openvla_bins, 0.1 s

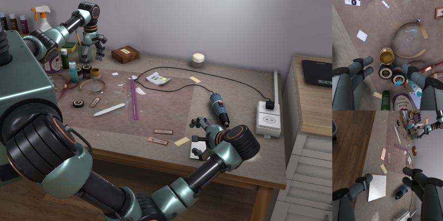R 94 87 1128, -43 2 90, 3 -100 3, 62, tips 0 -40 145, 12 39 147, -12 39 147. L -336 -233 1653, -3 82 58, -51 48 -71, 60, tips 0 39 146, 12 -38 146, -12 -38 146. Camera 1627, 4 -82 -57

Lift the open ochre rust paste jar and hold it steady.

128 128 128 128 128 128 126 128 128 128 128 128 128 128 128 128 128 131 130 128 128 128 116 128 126 128 128 129 128 128 129 128
